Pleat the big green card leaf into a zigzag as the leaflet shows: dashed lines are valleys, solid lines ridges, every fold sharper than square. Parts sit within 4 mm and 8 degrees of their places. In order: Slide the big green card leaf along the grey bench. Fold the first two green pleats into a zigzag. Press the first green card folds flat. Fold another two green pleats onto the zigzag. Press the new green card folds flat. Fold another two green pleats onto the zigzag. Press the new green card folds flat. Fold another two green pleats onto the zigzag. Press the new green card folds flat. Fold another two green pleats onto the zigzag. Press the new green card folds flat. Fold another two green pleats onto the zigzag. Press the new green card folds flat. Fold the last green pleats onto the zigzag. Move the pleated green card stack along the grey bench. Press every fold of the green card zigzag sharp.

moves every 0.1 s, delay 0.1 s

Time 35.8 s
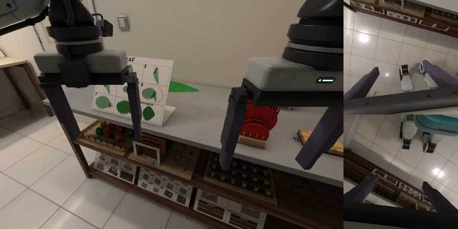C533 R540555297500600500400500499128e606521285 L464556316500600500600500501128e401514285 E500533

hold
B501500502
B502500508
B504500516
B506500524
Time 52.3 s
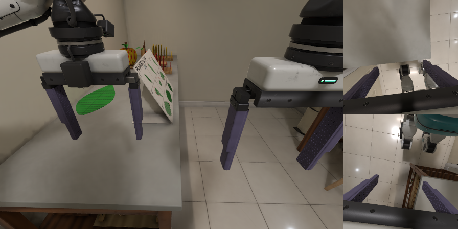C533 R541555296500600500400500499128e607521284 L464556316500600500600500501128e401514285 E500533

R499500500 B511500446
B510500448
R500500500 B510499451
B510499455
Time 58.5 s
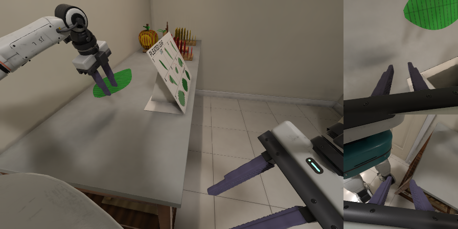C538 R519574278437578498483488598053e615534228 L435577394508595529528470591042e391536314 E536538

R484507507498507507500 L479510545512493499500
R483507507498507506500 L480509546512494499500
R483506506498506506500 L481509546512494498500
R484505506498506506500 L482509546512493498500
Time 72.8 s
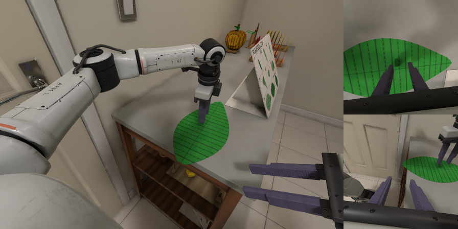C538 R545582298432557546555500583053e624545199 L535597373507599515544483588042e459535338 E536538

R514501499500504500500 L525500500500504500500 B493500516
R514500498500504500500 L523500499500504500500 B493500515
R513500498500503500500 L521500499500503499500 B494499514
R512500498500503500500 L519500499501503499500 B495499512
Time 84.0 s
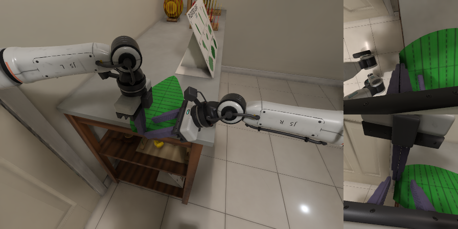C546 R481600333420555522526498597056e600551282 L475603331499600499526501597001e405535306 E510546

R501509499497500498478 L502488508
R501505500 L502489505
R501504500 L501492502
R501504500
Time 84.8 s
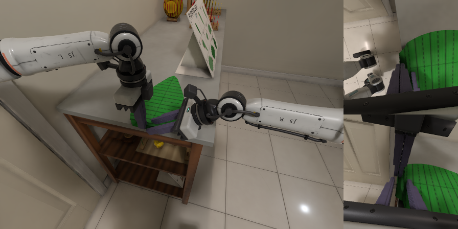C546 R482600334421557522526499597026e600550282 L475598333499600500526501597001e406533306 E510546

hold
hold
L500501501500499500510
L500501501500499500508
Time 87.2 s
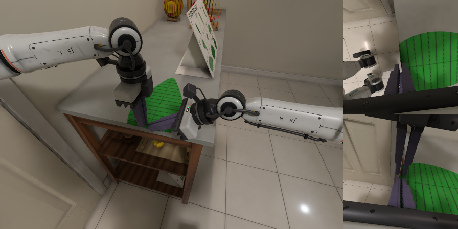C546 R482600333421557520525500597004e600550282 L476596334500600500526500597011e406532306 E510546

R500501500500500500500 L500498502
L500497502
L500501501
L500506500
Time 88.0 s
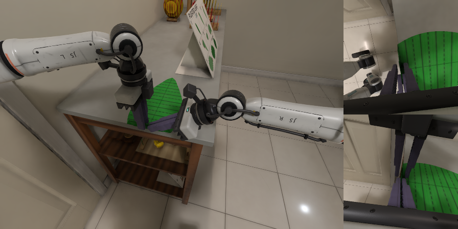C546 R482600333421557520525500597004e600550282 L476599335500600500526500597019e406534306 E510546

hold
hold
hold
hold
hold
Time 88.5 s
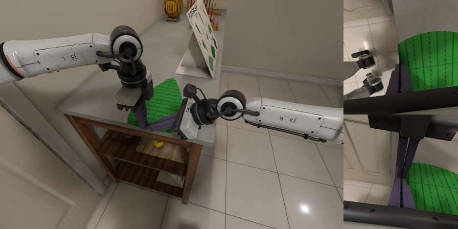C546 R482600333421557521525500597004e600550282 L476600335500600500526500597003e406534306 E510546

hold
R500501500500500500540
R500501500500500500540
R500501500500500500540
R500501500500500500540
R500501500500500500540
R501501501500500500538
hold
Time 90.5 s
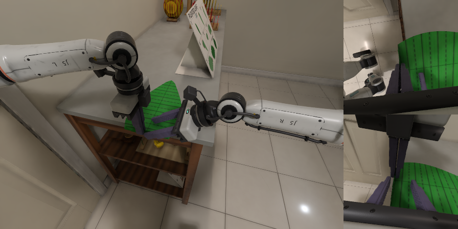C546 R481600333420556522525498597058e600551282 L474602330500600500526500597003e403536305 E510546

L502503509
L502495510
L503490510501499500500
R501509499497500498478 L503487509
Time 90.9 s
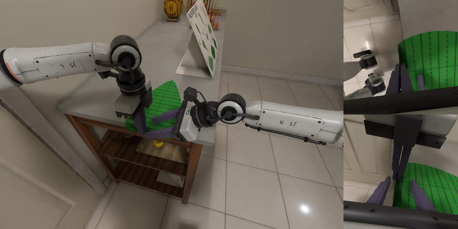C546 R481600333420556522525498597059e600551282 L475602332500600499526501597003e405535306 E510546

R501505499 L501488506
R501504500497499499466 L501491503
R501504500497500499500
hold
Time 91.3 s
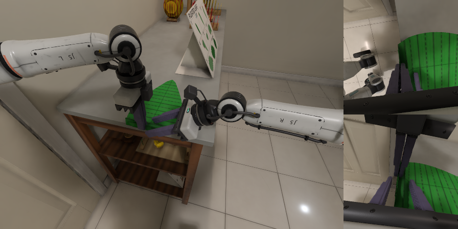C546 R482600335420556522526498597030e600551282 L475598333500600499526501597003e405534306 E510546

hold
L499501501500500500510
L499501501500500500507
hold
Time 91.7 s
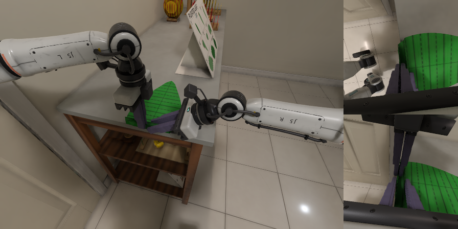C546 R482600334421557522526499597025e600550282 L475598333500600500526500597003e405534306 E510546

L500501501
R499504496 L500499501
L500495501
R499503497499499499490 L500494501
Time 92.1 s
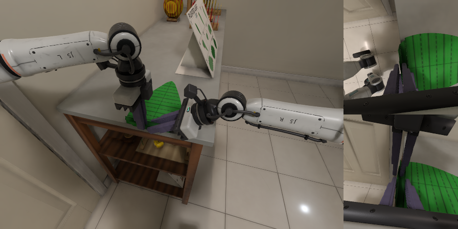C546 R482600334421557522526499597025e600550282 L475597333500600499526501597009e405533306 E510546

R499503497499499499490 L500496501
R499502498499499500490 L500499501
R499502498499499500491 L501500502
R500502499499500500492 L501499502500500500511
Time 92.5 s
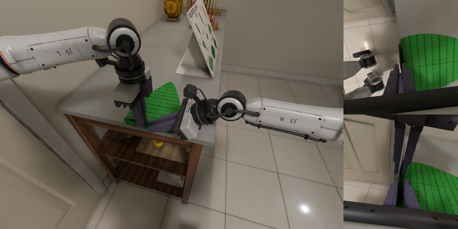C546 R482600333421557521525499597010e600550282 L475596334500600500526500597010e406533306 E510546

R500501499499500499495 L500499502
L500498502
L500497502
L500499501
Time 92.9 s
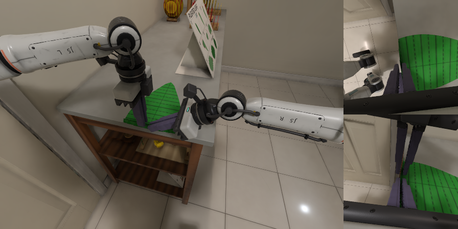C546 R482599333421557521525500597005e600550282 L475595335500600500526500597020e406533306 E510546

R500501499499500500490 L500504500
L500509500
L500511500
L500509500500500500480
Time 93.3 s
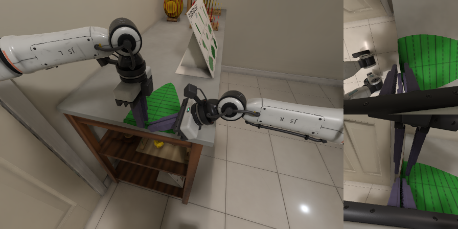C546 R482600333421557521526500597005e600550282 L475597335500600500526500597021e406534306 E510546

L500506500
hold
hold
hold
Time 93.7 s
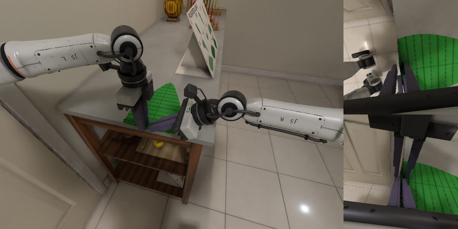C546 R482600333421557521526500597005e600550282 L476600335500600500526500597019e406535306 E510546

hold
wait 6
R500501500500500499540
R500501500500500499540
R500501500500500499540
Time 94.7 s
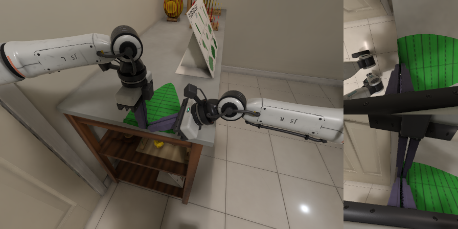C546 R482600333421557521525500597017e600550282 L476600335500600500526500597005e406535306 E510546

R500501501500500499540
R500501501500500500521
hold
hold
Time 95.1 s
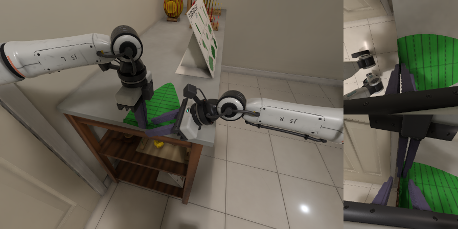C546 R482600333421557521525500597045e600550282 L476599335500600500526500597005e406535306 E510546

hold
hold
hold
R500500499 L498500494
R499499497 L495500484
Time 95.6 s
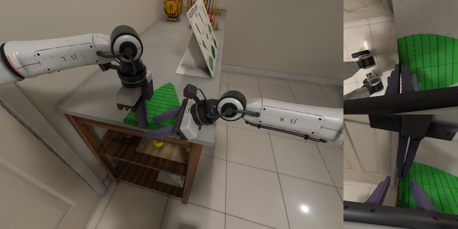C546 R482600333421557521525500597060e600550282 L475599334500600500526500597005e405535306 E510546

R499498496 L495500482
L497500489
R500502500 L499502496
R500508500 L500505500
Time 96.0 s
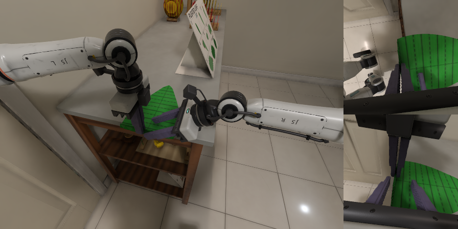C546 R481599332421557521526500597060e600550282 L474599329500600500526500597005e403535305 E510546

R499510500 L500508502
R500511499 L501511505e502500501
L502509508e504499502
L502502510e506500503
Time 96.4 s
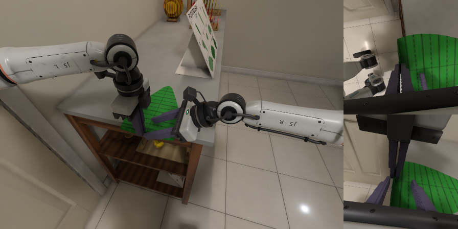C546 R481600333420556522526498597060e600551282 L474602330500600500526500597005e403535305 E510546

L503495511
L503490510
R501509499497499498478 L502487509
R502505499 L501488506
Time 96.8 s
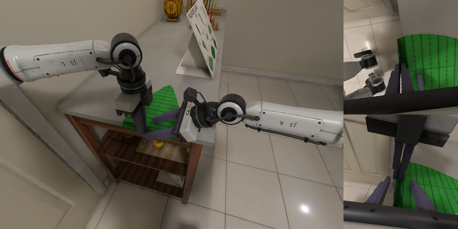C546 R481600333420556523526498597060e600551282 L475601332499600498526502596005e405534306 E510546

R502504500 L501492503
R500504500497500499500
L500498501501499500500
hold
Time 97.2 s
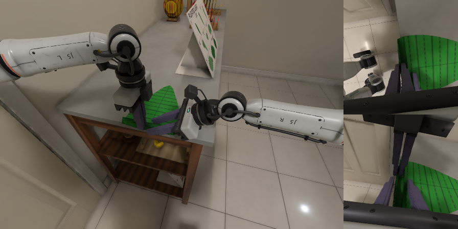C546 R482600334420557522525498597039e600551282 L475598333500600499526501597005e405534306 E510546

R499504496498500499487
L500499502
hold
R499504497498499500500
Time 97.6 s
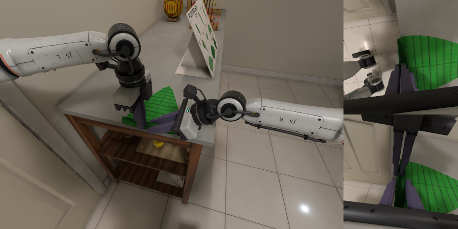C546 R482600334421557522526499597027e600550282 L475598333500600500526500597005e405533306 E510546

L499501500500500500510
L499501500500500500506
hold
hold
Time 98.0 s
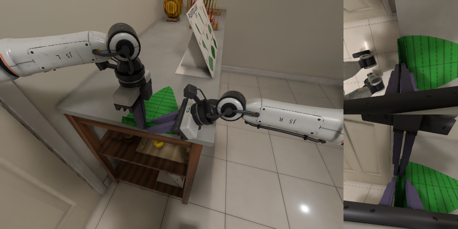C546 R482600334421557521526499597027e600551282 L475598333500600500526500597005e405533306 E510546

hold
hold
hold
L500501501
L500499501
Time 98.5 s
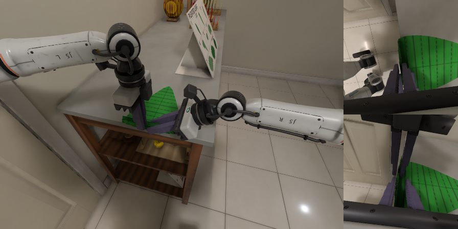C546 R482600334421557522526499597026e600551282 L475598333500600500526500597011e405533306 E510546

L500496501
R500503497499499499490 L500494502
R500503497499499499490
R500502498499500500490 L501499501
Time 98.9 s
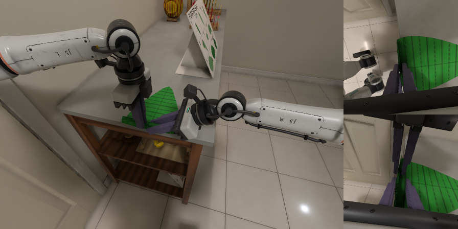C546 R482600333421557521525499597026e600551282 L475596333500600500526500597011e405533306 E510546

R499502498499500500490 L501499502
R500501500499500499492 L501499501500500500511
R500501500499500499492 L500499502
L500498502
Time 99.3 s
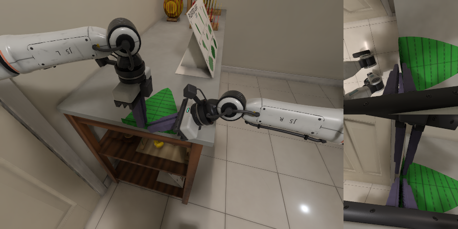C546 R482600333421557521525500597008e600550282 L475596334500600500526500597011e405532306 E510546

R500501500 L501497502
L501500501
L500504501
L499508500
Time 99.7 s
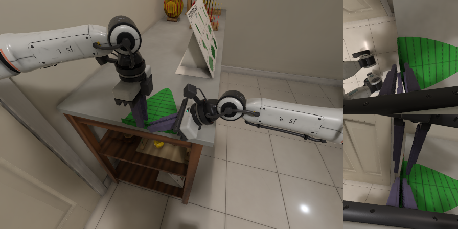C546 R482600333421557521525500597008e600550282 L475596335500600500526500597022e406532306 E510546

L500511500
L500510500500500500478
L500505500
L500502500
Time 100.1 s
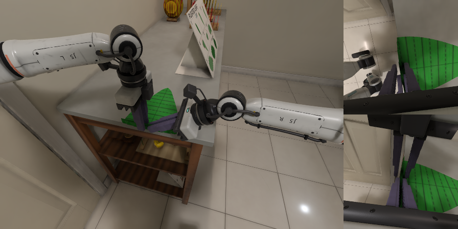C546 R482600333421557521525500597008e600550282 L475599334500600500526500597018e406534306 E510546

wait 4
R500501500500500500540
R500501500500500500540
R500501500500500500540
R500501500500500500540
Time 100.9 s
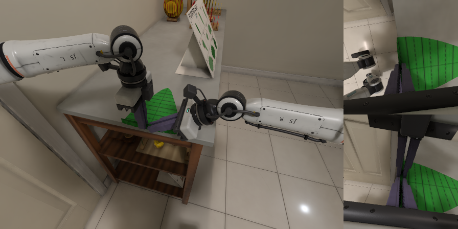C546 R482600333421557521525500597007e600550282 L475599335500600500526500597007e406534306 E510546

R500501500500500500540
R500501501500500500533
hold
R500501500
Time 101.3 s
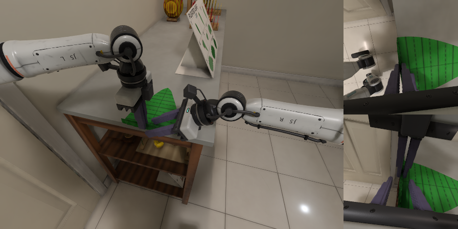C546 R482600333421557521525500597056e600551282 L475599335500600500526500597007e406534306 E510546

hold
hold
R500500499 L498501494
R499498496 L495501484
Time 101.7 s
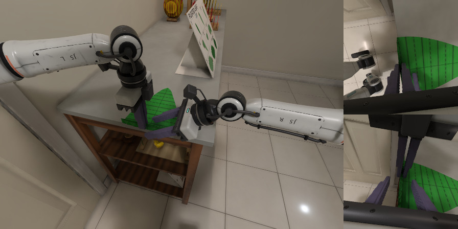C546 R482600333421557521525500597062e600551282 L475599334500600500526500597007e406534306 E510546

R499498496 L495501482
R499499498 L497500489
R499503500 L499502496
R500508500 L500504500
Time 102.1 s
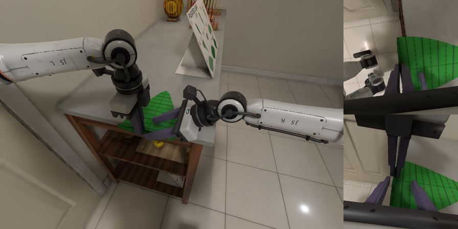C546 R481600332421557521525500597062e600550282 L474600328500600500526500597007e402534304 E510546

R500510500 L500508502
R501511499 L501512505
L502510508
R501511498497500498500 L502503510
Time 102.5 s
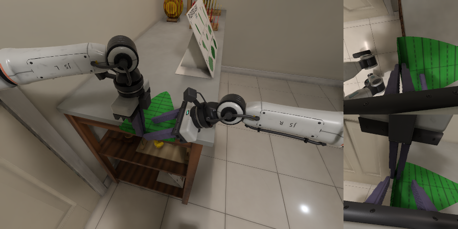C546 R481600332420556522525498597062e600551282 L474603330500600500526500597007e403536305 E510546

L503495510
L503490510
R502509499497500499478 L502487509
R502505501 L502487506
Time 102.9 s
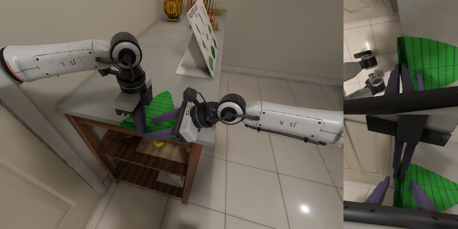C546 R481600332420556522525498597062e600551282 L475601332499600498527502596007e405536306 E510546

R502504502497500498466 L501491503
R499504497
R498504494497499499500
hold
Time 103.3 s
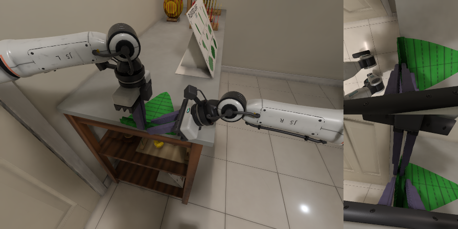C546 R482600334421557522526498597029e600551282 L475598333500600500526500597007e405534306 E510546

L500501500500499500510
L500501500500499500506
hold
hold
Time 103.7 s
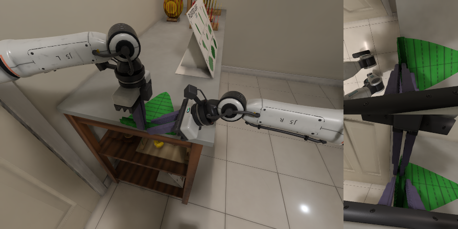C546 R482600333421557522526499597029e600551282 L475598333500600500526500597009e405534306 E510546

L500501501
hold
L500499501
L500496501
R498503497498499499490 L500494501
